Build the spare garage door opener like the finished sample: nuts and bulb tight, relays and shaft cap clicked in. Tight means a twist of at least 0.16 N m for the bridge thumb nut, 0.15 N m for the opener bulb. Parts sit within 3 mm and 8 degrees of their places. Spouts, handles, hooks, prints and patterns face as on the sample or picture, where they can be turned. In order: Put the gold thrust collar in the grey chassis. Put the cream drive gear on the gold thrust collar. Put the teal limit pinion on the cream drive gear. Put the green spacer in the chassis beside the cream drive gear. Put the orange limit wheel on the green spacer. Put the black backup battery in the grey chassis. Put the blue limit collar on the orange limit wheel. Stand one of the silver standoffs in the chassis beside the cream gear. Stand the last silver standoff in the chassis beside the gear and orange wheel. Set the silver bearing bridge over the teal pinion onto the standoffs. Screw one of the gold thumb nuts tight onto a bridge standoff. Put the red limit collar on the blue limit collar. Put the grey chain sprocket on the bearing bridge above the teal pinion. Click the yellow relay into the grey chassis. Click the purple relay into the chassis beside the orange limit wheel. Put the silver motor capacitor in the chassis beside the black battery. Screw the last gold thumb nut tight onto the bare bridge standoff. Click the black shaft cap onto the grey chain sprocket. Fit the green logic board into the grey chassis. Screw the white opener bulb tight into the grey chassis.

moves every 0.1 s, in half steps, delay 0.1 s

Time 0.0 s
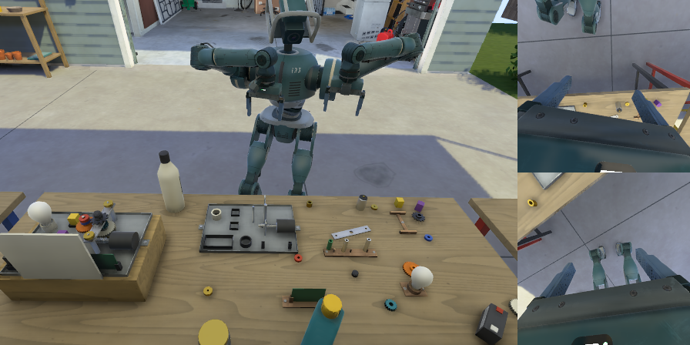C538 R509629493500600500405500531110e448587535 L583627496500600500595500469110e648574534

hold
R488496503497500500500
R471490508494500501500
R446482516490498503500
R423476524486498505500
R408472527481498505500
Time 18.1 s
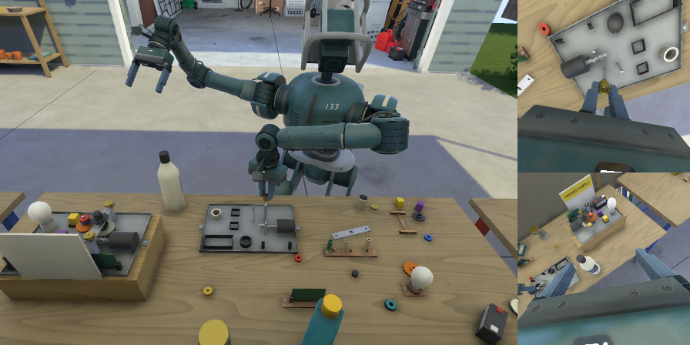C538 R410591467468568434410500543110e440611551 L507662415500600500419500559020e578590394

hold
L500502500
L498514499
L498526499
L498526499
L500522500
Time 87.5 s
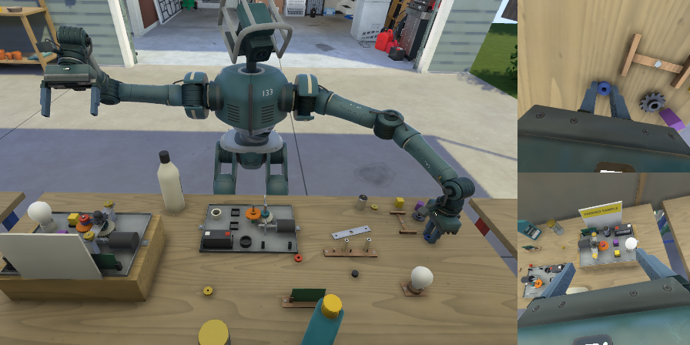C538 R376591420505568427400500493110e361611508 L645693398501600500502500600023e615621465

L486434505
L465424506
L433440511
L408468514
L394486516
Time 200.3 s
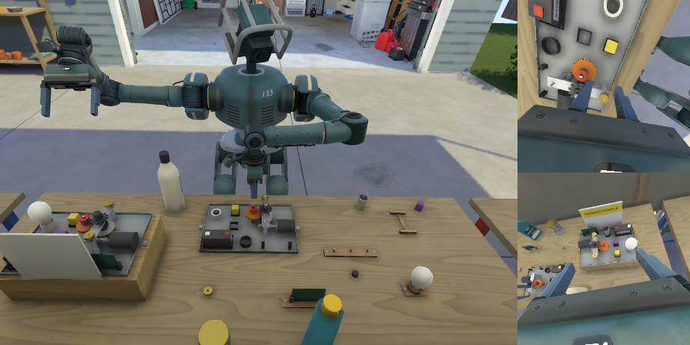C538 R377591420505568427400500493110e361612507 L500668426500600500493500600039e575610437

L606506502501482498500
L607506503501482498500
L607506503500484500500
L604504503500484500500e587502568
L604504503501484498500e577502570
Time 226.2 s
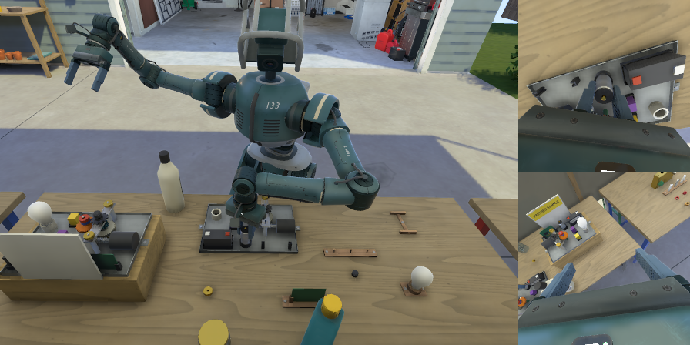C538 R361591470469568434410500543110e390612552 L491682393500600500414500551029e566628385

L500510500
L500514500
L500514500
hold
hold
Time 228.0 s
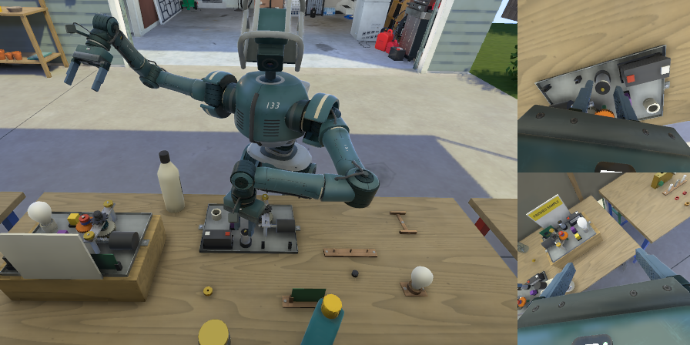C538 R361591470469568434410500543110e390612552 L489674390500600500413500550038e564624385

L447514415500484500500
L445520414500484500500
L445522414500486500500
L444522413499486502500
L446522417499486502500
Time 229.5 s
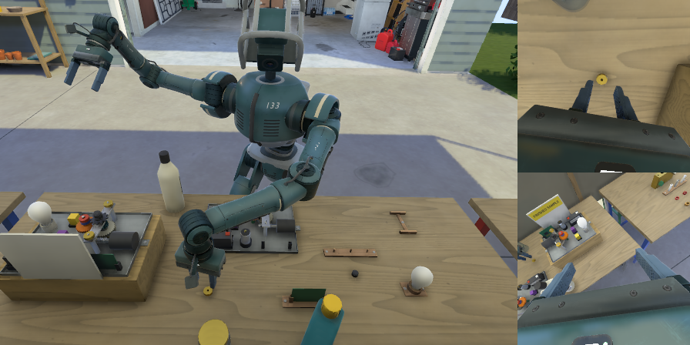C538 R361591470469568434410500543110e390612552 L465682351500600500404500527038e529624391

L504544501
L502538501
L500528500
L499518502
hold
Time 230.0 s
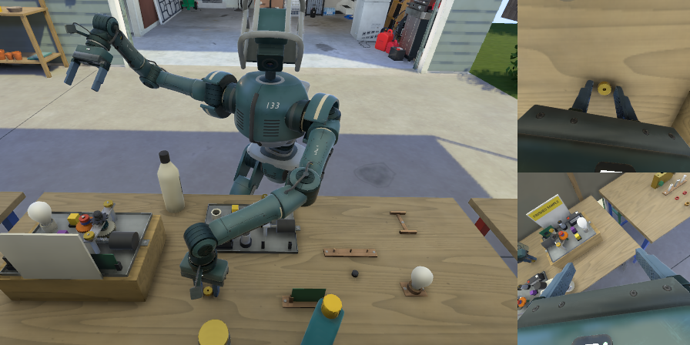C538 R361591470469568434410500543110e390612552 L467692351500600500404500527038e530630391

hold
L500498500502500501480
hold
L501500498
hold
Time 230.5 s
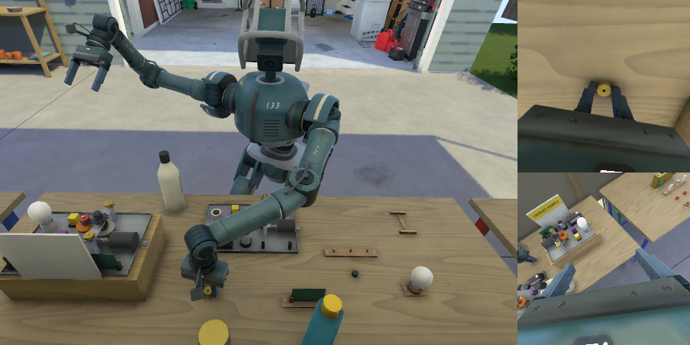C538 R361591470469568434410500543110e390612552 L467693352500600501404500527025e530630391

hold
hold
L500500500498500499496
hold
L500500500500500500500
hold
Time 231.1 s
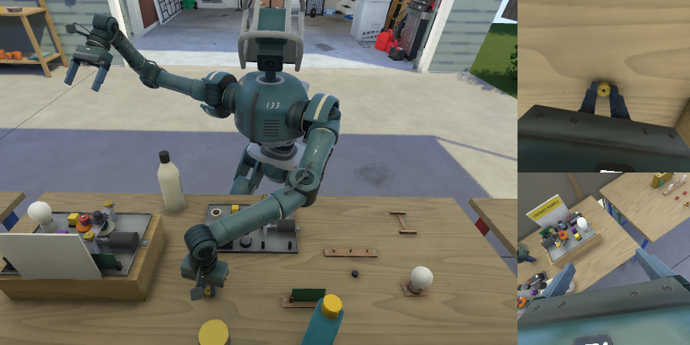C538 R361591470469568434410500543110e390612552 L467693352500600500404500527022e530630391

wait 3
L502482501
L507464508500498500500
L523454529500494500500
L543456552500490500500
L558460566500488500500
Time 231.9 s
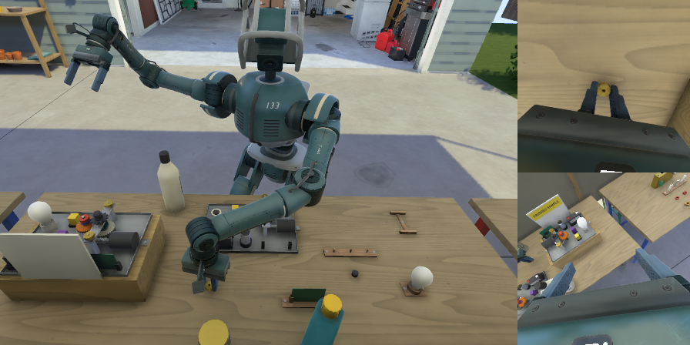C538 R360591470469568434410500543110e390612552 L468688353500600500404500526022e535628389

L562466574501486498500
L565472576501484498500
L565472576501484498500e576484494
L565472579503484500500e572488498
L565472579503484500500e564490502
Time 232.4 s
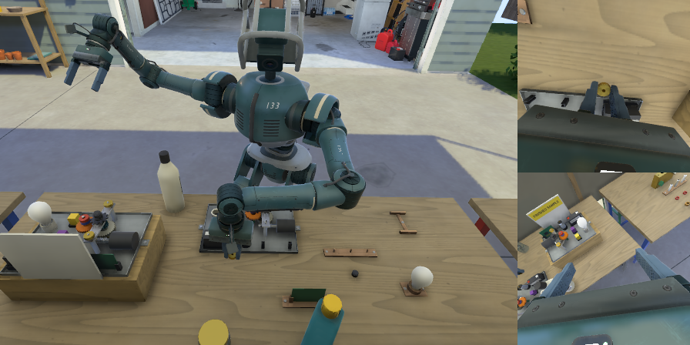C538 R361591470469568434410500543110e390612552 L484678372500600499401500513022e558625385

L565472576501484498500
L565472576501484498500
L560472573501486498500
L555476566501486498500
L543482552501488498500
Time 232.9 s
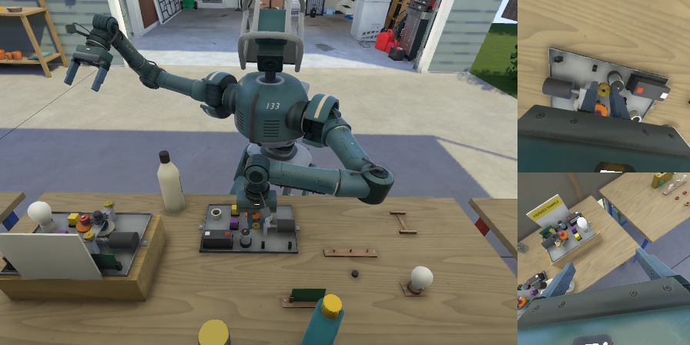C538 R361591470469568434410500543110e390612552 L500670392499600499400499499022e575623386

L528488535
L515494520501496498500
hold
L500498500
hold
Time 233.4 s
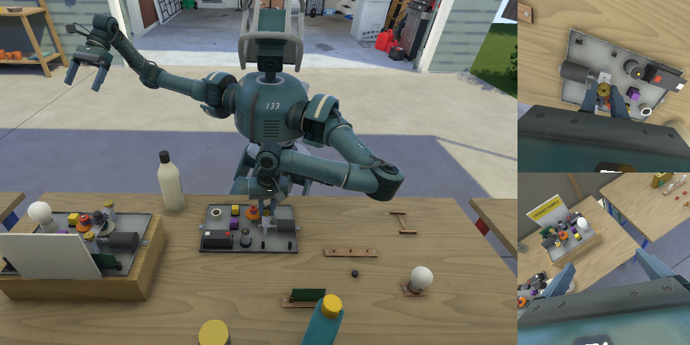C538 R361591470469568434410500543110e390612552 L507667401500600500400500492022e580621388

hold
hold
L498516499
L496528499
L497530500
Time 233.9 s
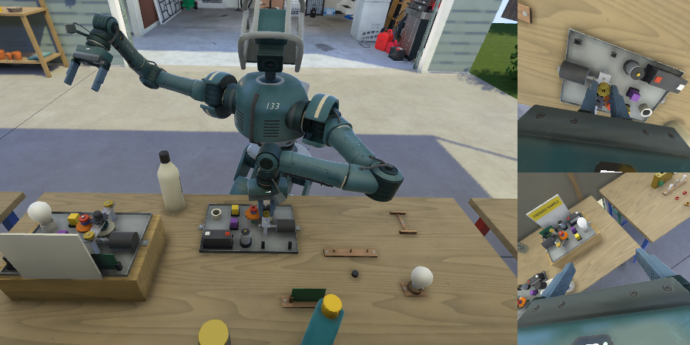C538 R361591470469568434410500543110e390612552 L507669401500600500400500492022e580622388

L498522499
L501518498
L500514500
hold
hold
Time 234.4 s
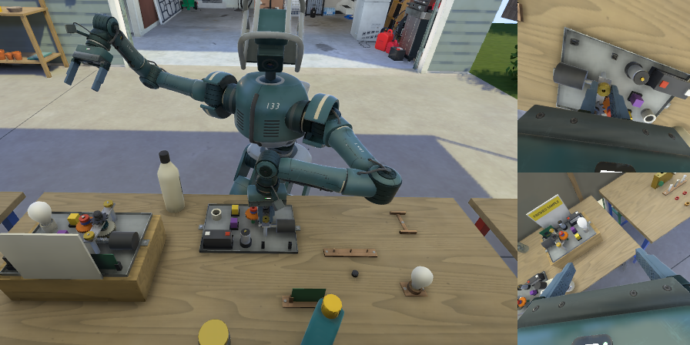C538 R361591470469568434410500543110e390612552 L507674400501600500400500492022e580625388

hold
L497504500
L497508500
L497510500
L497508500
L497506500
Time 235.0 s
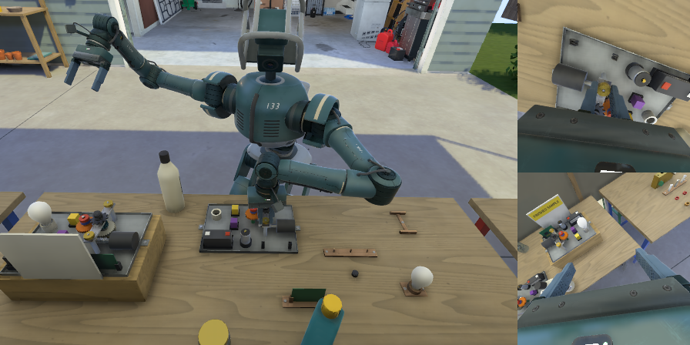C538 R361591470469568434410500543110e390612552 L507675400501600500400501492022e580625388

hold
hold
L497506500502546501500
L497506500502592501500e500494500
L497506500500612500500
L497506500500614500500
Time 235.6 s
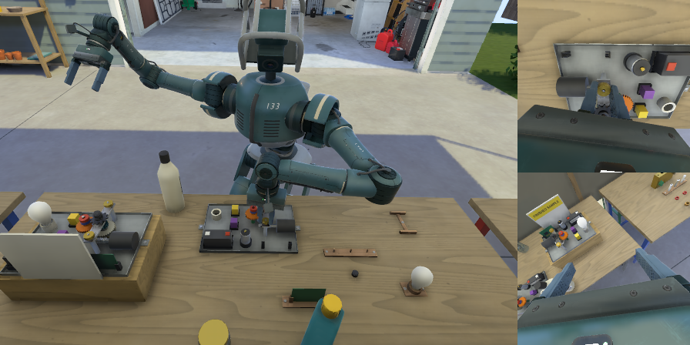C538 R361591470469568434410500543110e390612552 L507675400500600500406501534022e581625388

L497506500500616500500
L497506500502616501500
L497506500502614501500
L497506500500616500500e500496500
L497506500500616500500
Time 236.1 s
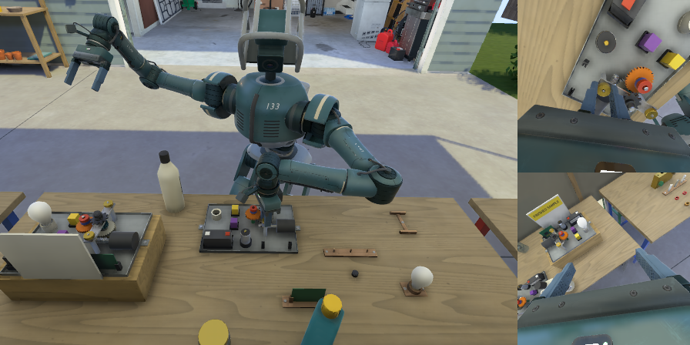C538 R361591470469568434410500543110e390612552 L507676400500600500471500596022e581625388

L497506500500616500500
L497506500500614500500
L498506499500616500500
L498506499500616500500e500494500
L498506499500616500500
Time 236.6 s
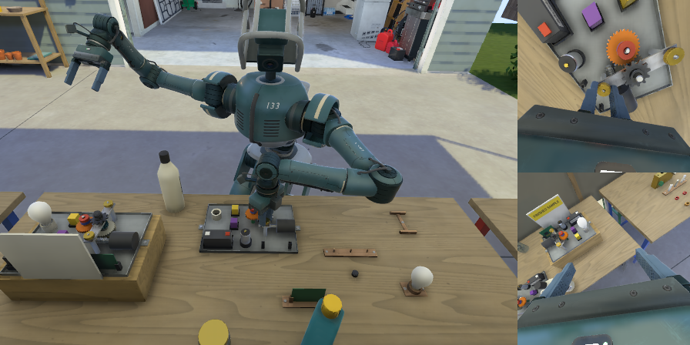C538 R361591470469568434410500543110e390612552 L507676401500600500575500566022e581624388

L498506499500616500500
L498506499500614500500
L498506499500614500500
L498506499500614500500
L497506500500616500500e496492499
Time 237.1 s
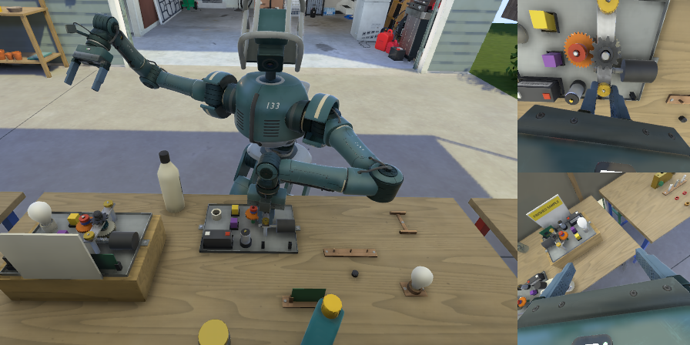C538 R361591470469568434410500543110e390612552 L507676401500600500595500469022e581623388

L496506499500616500500
L496506499500614500500
L496506499500610500500
L497506500500584500500
L497506500500554500500
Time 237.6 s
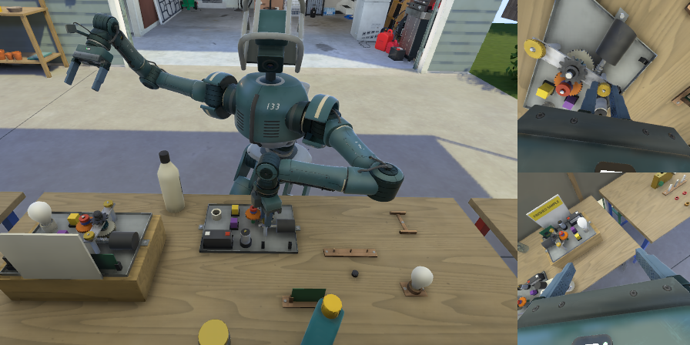C538 R361591470469568434410500543110e390612552 L507676401500600500526500403022e581622388

L497506500500526500500
hold
hold
L497502500500502500510
L497500500500494500509
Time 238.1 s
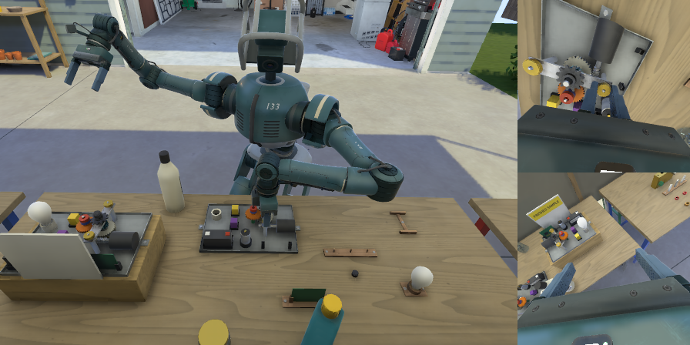C538 R361591470469568434410500543110e390612552 L507676400501600500509500400022e581622388

L497498500502456501500
L498498499499414502500
L500498500499394502500e497496500
Re500498503 L500500500500392500500
L500500500500390500500
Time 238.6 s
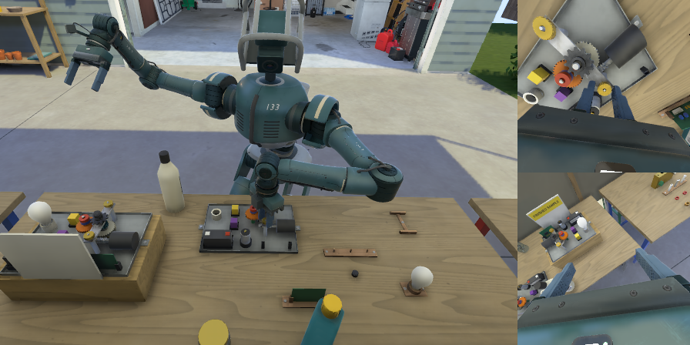C538 R361591470469568434410500543110e390613552 L506675400500600500565500424031e580622388

L500500500500390500500
L500502500500390500500
L500500500499390502500
L500500500499390502500
L500500500500390500500
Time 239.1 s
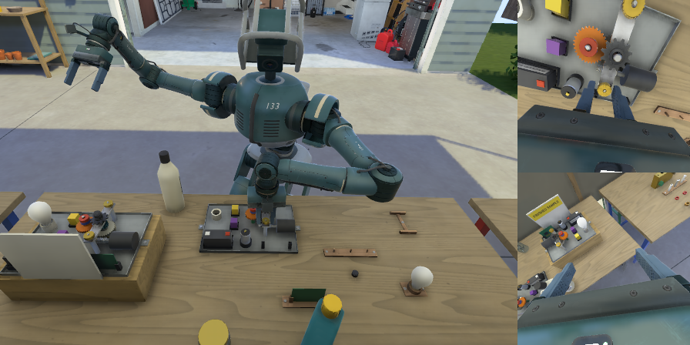C538 R361591470469568434410500543110e390612552 L507675401500600499599500514031e580622388

L500500500500390500500
L500500500500390500500
L500500500499390502500e500498500
Re500500500 L500500500499390502500
L500500500500390500500
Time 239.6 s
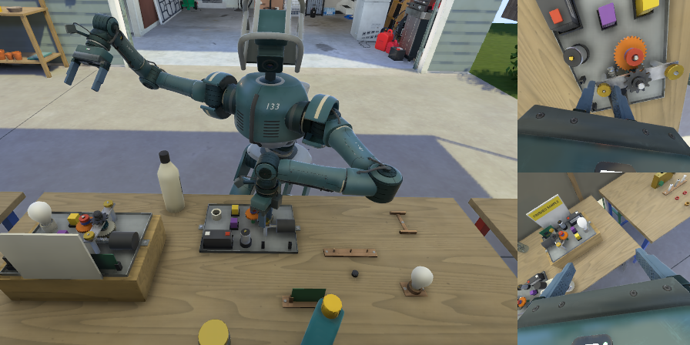C538 R361592470469568434410500543110e390612552 L506676400500600499542500591031e580623388

L500500500500390500500
L500502500500390500500
L500500500499390502500
L500500500499390502500
L500500500500390500500
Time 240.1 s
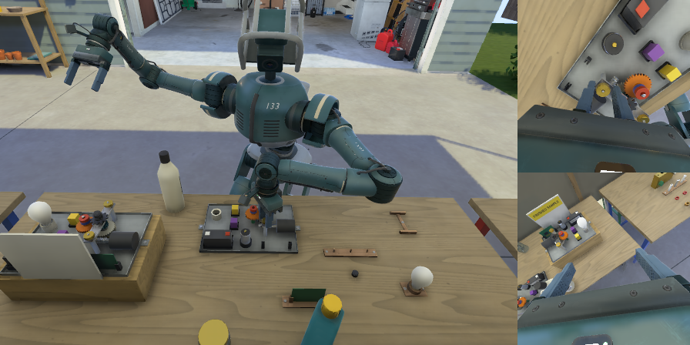C538 R361591470469568434410500543110e390612552 L506676401500600500455500589031e580624388

L500500500500390500500
L500500500500390500500
L500500500500390500500e500500500
L500500500500390500500
L500500500499390502500
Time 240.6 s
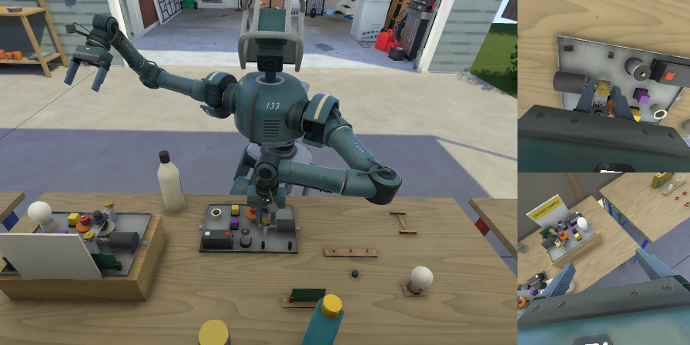C538 R361591470469568434410500543110e390612552 L507675400500600500400500500031e580625388

L500500500499388502500
L500500500500390500500e498496499
L500500500500398500500
L500500500500434500500
hold
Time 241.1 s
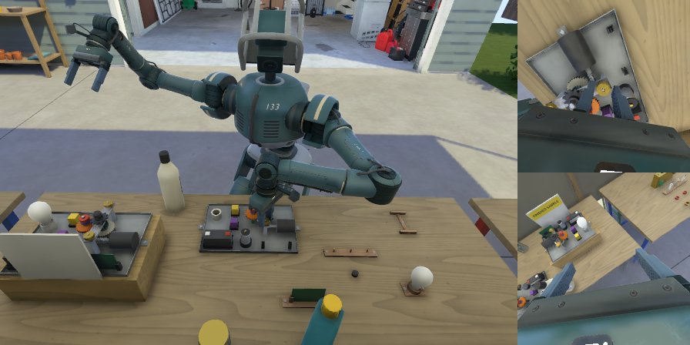C538 R360592470469568434410500543110e390613552 L507676400500600499437500422031e580625388

L500500500
L500500500500500500488
hold
L500500500
hold
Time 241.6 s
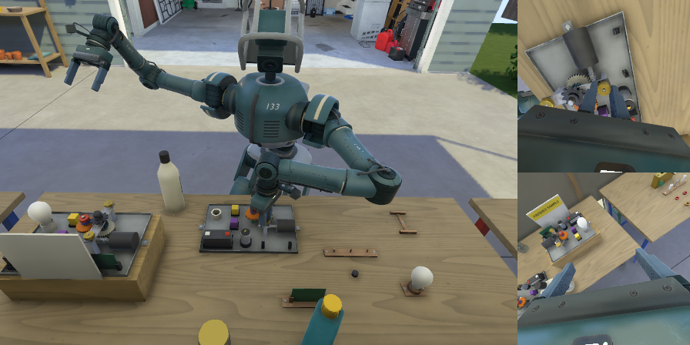C538 R361591470469568434410500543110e390613552 L507675401500600500446500416022e580625388

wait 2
L498500499500546500500
L498500499500592500500
L498500499500612500500
L498500499500614500500
L498500499500614500500e503492500
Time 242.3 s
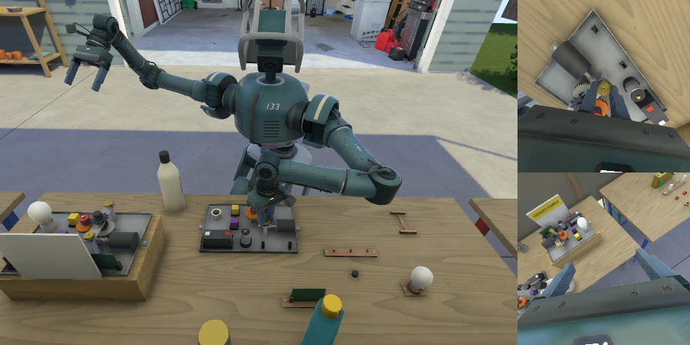C538 R361591470469568434410500543110e390613552 L507676401500600500411500454022e580625388

L498500499500616500500
L498500499500616500500
L497500498500614500500
L497500498500614500500
L497500498500614500500
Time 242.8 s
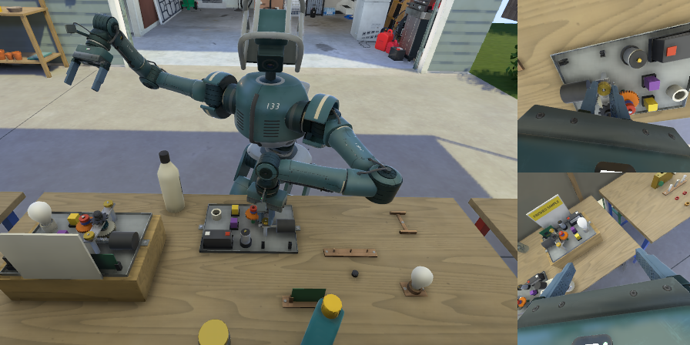C538 R361591470469568434410500543110e390612552 L507676401501600500410501544022e581624388

L496500499502614501500e500492500
L496500499502616501500
L496500499500616503500
L497500500499614502500
L497500500500614500500
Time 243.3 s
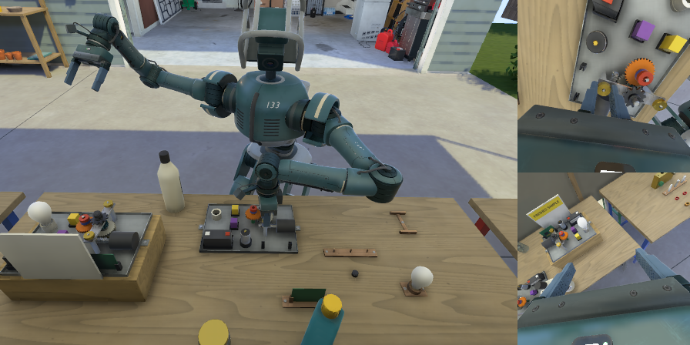C538 R361591470469568434410500543110e390612553 L507676400501600500502500600022e581623388

L497500500500616500500
L497502500502616501500e503494500
L497502500502616501500
L497502500500614500500
L497502500500614500500
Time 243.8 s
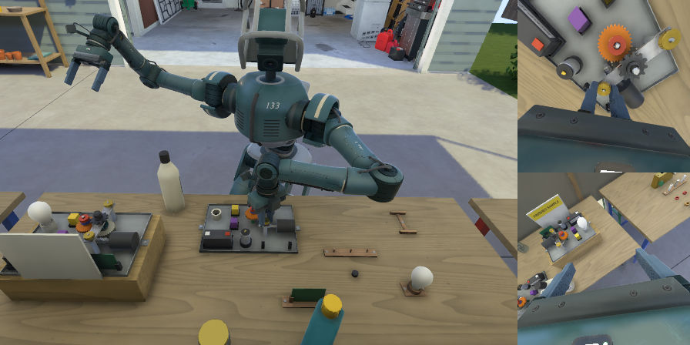C538 R361591470469568434410500543110e390612552 L507676400500600500587500549022e581623388

L497502500500616500500
L497502500501616498500
L497502500501616498500e498496499
L497502500500616500500
L497502500500614500500
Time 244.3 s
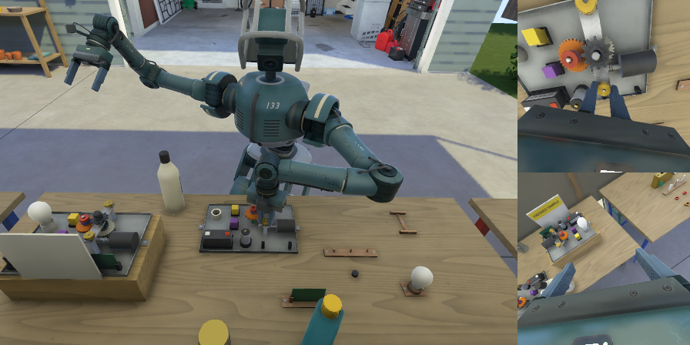C538 R361591470469568434410500543110e390612552 L507676400501600500586499449022e581623388

L497502500500612500500
L497502500500596500500
L497502500500574500500e498496499
L497502500500542500500
hold
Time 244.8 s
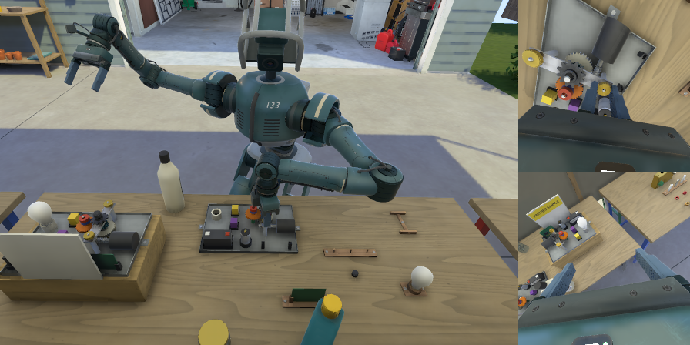C538 R361591470469568434410500543110e390612552 L507676400500600499515499401022e581622388

L497502500502504501500
hold
hold
L500500500500500500500
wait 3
L500500500500500500510
L500500500500500500509
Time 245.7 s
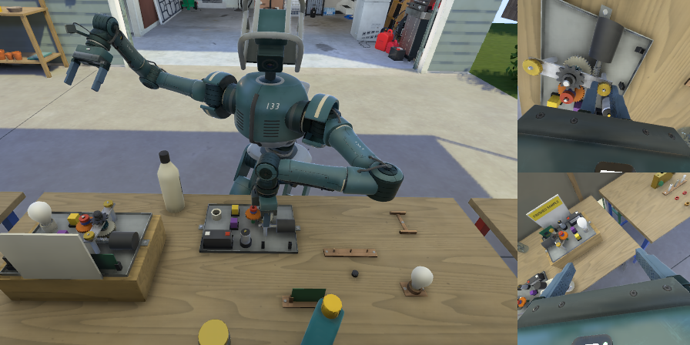C538 R361591470469568434410500543110e390612552 L507676400500600500508500400022e581622388

hold
L499500502
L499500502500498500500
L500500500500464500500
L500500500500422500500
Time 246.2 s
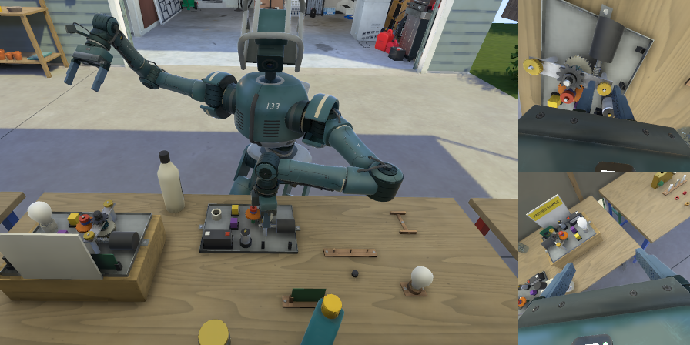C538 R361591470469568434410500543110e390612552 L507676401500600500509500400031e581622388

L500500500500396500500
L500500500499390502500
L500500500499390502500
L500500500500390500500
L500500500500390500500e500498500
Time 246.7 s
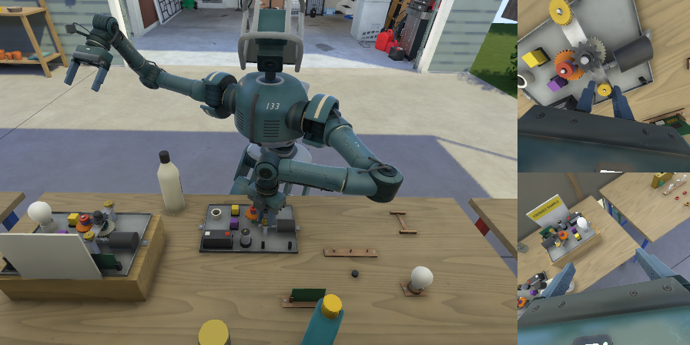C538 R361591470469568434410500543110e390612552 L507676401500600499582500443031e581623388

Re500500500 L500500500500390500500
L500500500499390502500e500498500
L500502500500390500500
L500498500500390500500
L500500500502390501500
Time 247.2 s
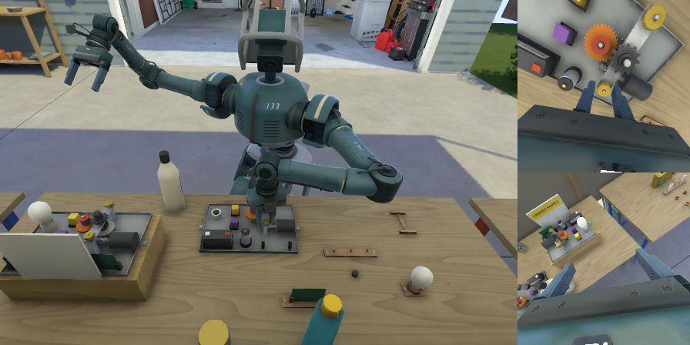C538 R360591470469568434410500543110e390612552 L507676400500600500592500538031e580623388

L500500500499390502500
L500500500499390502500
L500500500500390500500e503496500
L500500500500390500500
L500500500500388500500
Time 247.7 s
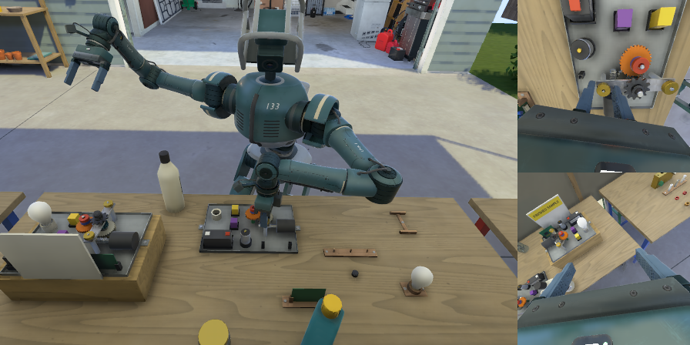C538 R361591470469568434410500543110e390612552 L507676401500600500518500598031e581624388

L500500500500390500500
L500500500500390500500
L500500500500390500500
L500500500500388500500
L500500500500390500500e503496500
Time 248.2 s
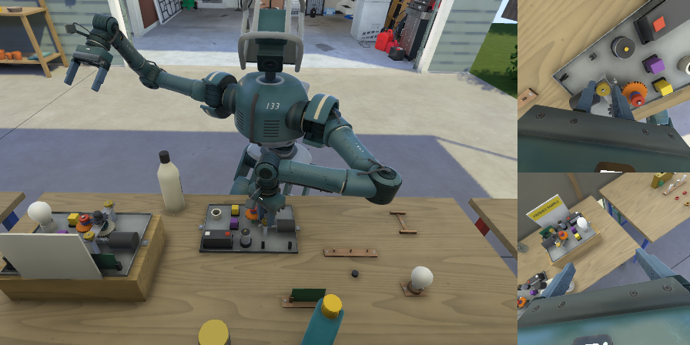C538 R361591470469568434410500543110e390612552 L507676401500600500426500567031e581625388

L500500500500390500500
L500500500500390500500
L500500500500390500500
L500500500500390500500
L500500500500390500500
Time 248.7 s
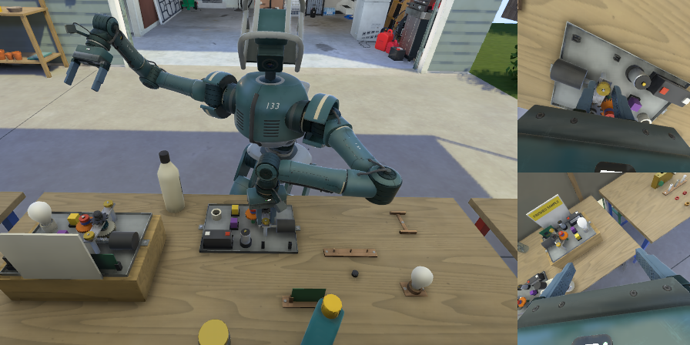C538 R361591470469568434410500543110e390612552 L507676401500600500404500473031e581625388

L500500500500392500500
L500500500498426499500
L500500500498468499500
hold
L500500500500500500488
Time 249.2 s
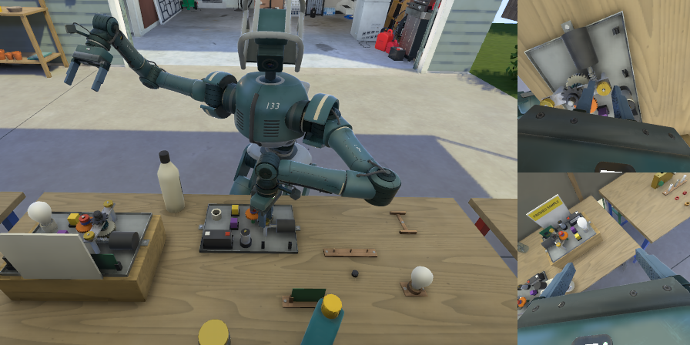C538 R361591470469568434410500543110e390612552 L507676401500600500446500416031e580626388

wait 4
L500500500500500500496
hold
hold
L500500500500546500500e503494500
L500500500500592500500
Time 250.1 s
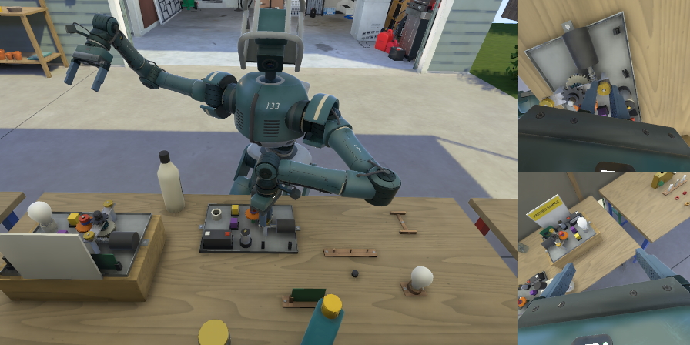C538 R361591470469568434410500543110e390612552 L507676401500600500447500415022e580626388

L500500500500612500500
L500500500500614500500
L498500499500614500500e500494500
L498500499501614498500
L498500499501614498500
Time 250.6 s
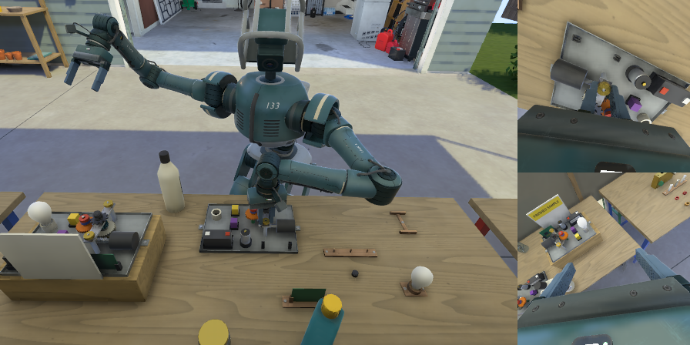C538 R361591470469568434410500543110e390612552 L507676401500600500400500493022e581625388

L498500499500610500500
L498500499500582500500
L497500500500556500500
L497500500500542500500
L497500500499538502500
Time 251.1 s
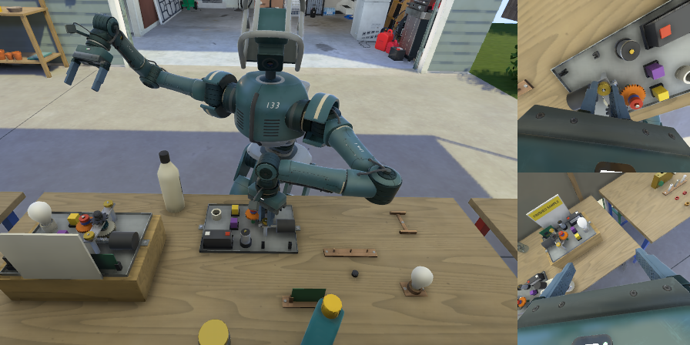C538 R361591470469568434410500543110e390612553 L507676401501600500425500566022e581625388

L497500500499536502500e503494500
L497500500500542500500
L497500500500568500500
L497500500500596500500
L497500500502612501500
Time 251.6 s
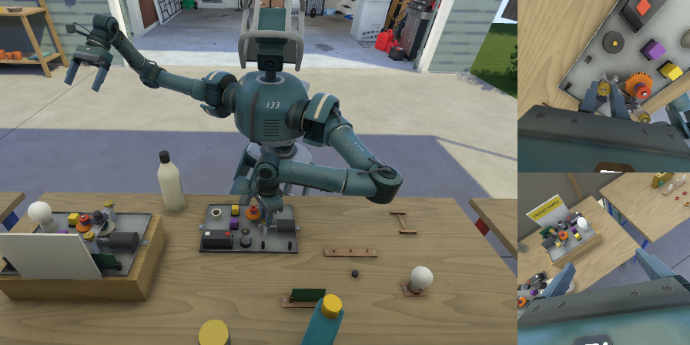C538 R361591470469568434410500543110e390612553 L507676401501600500463501593022e581624388

L497500500502614501500
L497502500500614500500e498492499
L497502500500614500500
L497502500500614500500
L497502500503614500500
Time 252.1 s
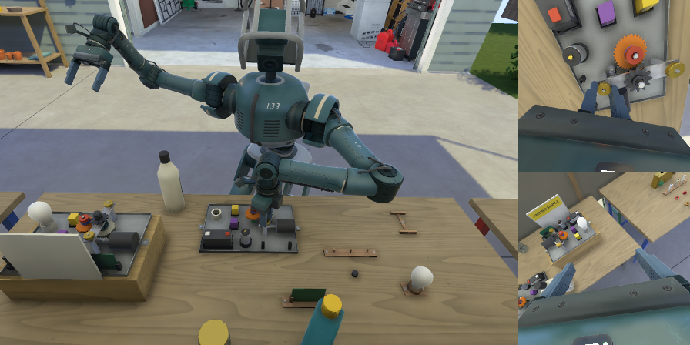C538 R361592470469568434410500543110e390612552 L507676400500600499560500580022e581623388

L499502502501614498500
L499502502500614500500
L499502502500614500500e503494500
L499502502501614498500
L499502502501616498500
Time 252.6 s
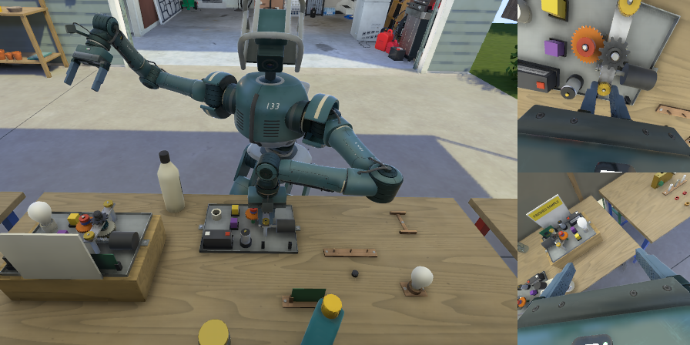C538 R361591470469568434410500543110e390612552 L507676400500600499599500489022e581623388

L499502502501614498500
L499502502500614500500
L499502502500610500500e500496500
L499502502501594498500
L499502502501574498500
